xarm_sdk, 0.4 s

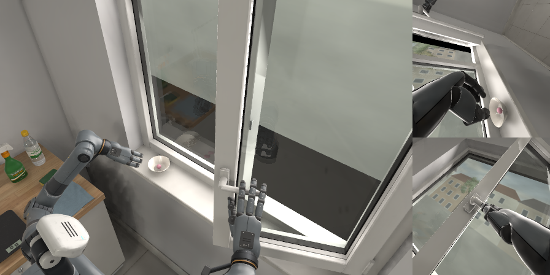R 457 -283 360, 73 35 -59, 53 25 81, 32, tips 58 103 73, 34 148 90, 6 156 98, -22 148 92. L 528 305 139, 61 6 -79, -19 98 -7, 23, tips 17 -27 124, 25 -67 125, 6 -66 125, -14 -66 121. Camera -6 -515 1127, 58 46 -68, 62 -78 0
right.set_servo_cartesian([457.1, -283.5, 359.6, 126.1, -0.3, 115.8])
right.set_gripper_position(286)
right.move_thumb(58.4, 102.9, 73.4)
right.move_index(34.0, 147.8, 90.0)
right.move_middle(5.6, 155.7, 98.0)
right.move_ring(-22.3, 148.2, 92.0)
left.set_servo_cartesian([527.9, 304.7, 139.4, -175.1, 37.6, -166.0])
left.set_gripper_position(204)
left.move_thumb(16.7, -26.9, 123.6)
left.move_index(25.3, -66.6, 124.5)
left.move_middle(5.6, -66.4, 124.7)
left.move_ring(-14.3, -66.2, 121.1)

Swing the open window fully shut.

right.set_servo_cartesian([468.1, -277.9, 352.6, 127.7, -0.2, 114.8])
right.set_gripper_position(132)
right.move_thumb(58.9, 102.9, 74.0)
right.move_index(32.7, 136.5, 100.9)
right.move_middle(5.6, 151.3, 104.2)
right.move_ring(-21.3, 142.2, 98.9)
left.set_servo_cartesian([529.7, 304.0, 139.2, -175.2, 37.5, -166.0])
left.move_thumb(16.6, -26.4, 123.6)
left.move_index(25.0, -67.1, 125.0)
left.move_middle(5.6, -66.5, 124.2)
left.move_ring(-14.7, -66.2, 121.1)
